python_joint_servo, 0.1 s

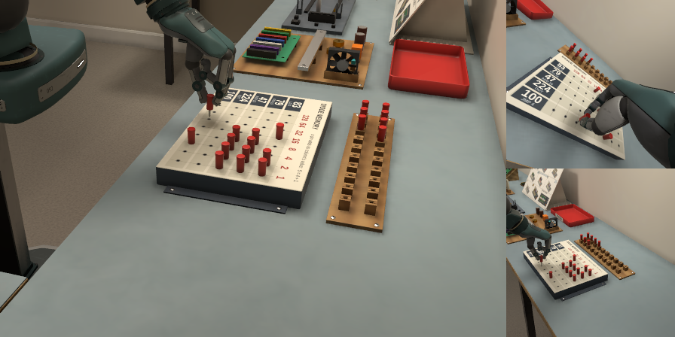R joints 16 -3 139 7 0, 455 -98 71, 0 0 -100, 96 -28 0, 0, tips 15 37 124, 17 57 125, 7 45 62. Torso joints 485. Camera 631 -936 447, -11 86 -51, 99 15 4
arm.servo_j([0.281, -0.049, 2.429, 0.114, -0.001])
arm.gripper.move(0.000)
arm.move_thumb(0.015, 0.037, 0.124)
arm.move_index(0.017, 0.057, 0.125)
arm.move_middle(0.007, 0.045, 0.062)
torso.move(0.485)

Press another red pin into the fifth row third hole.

arm.servo_j([0.280, -0.035, 2.435, 0.094, -0.002])
arm.move_thumb(0.018, 0.051, 0.119)
arm.move_index(0.019, 0.042, 0.120)
